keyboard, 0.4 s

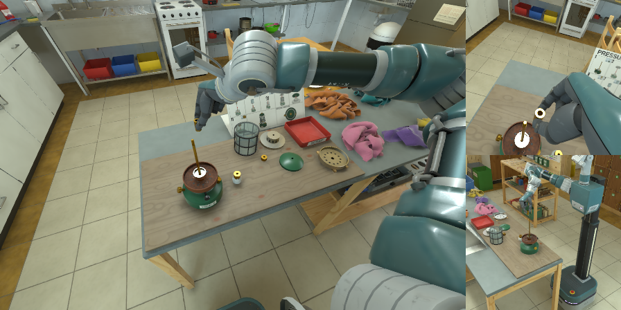R -87 291 375, -41 91 -10, -25 -1 97, 3, tips 15 33 124, 16 58 125, 7 45 63, -10 42 56, -22 42 51. Base. Head -20 48. Camera 625, 0 74 67, 100 0 0

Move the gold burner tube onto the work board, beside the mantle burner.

> d73 f86 w25 e2 x3
